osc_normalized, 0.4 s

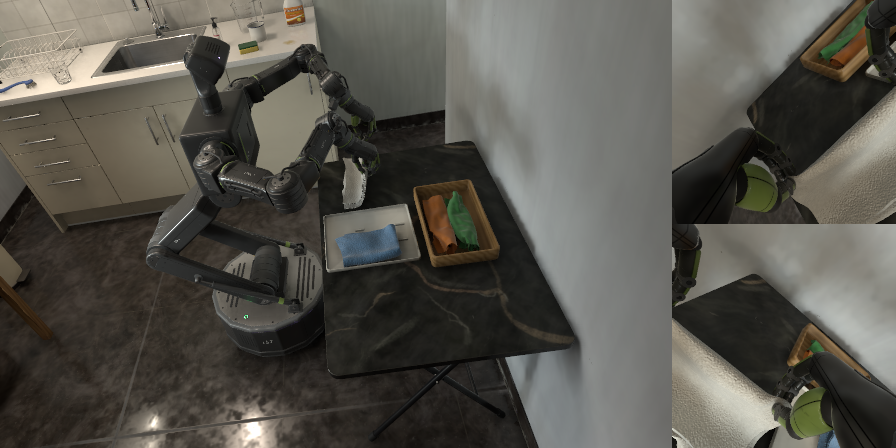R 488 -120 122, -7 0 -100, 99 10 -7, 2, tips 16 40 123, 24 57 125, 6 57 125, -10 43 56, -22 42 51. L 489 89 123, -7 0 -100, -99 13 7, 0, tips 16 -41 123, 24 -56 125, 6 -55 124, -10 -43 56, -22 -42 51. Base. Camera 527 -1379 1029, -10 74 -66, 99 0 -15

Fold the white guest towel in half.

[0.031, -0.001, -0.034, 0.008, 0.031, 0.001, 1.00, 0.000, 0.000, 0.000, 0.000, 0.000, 0.000, 0.000, 0.000, 0.000, 0.000, 0.000, 0.000, 0.000, 0.000, 0.000, 0.029, 0.002, -0.041, 0.008, 0.017, 0.000, 1.00, 0.000, 0.000, 0.000, 0.000, 0.000, 0.000, 0.000, 0.000, 0.000, 0.000, 0.000, 0.000, 0.000, 0.000, 0.000, 0.000, 0.000, 0.000]
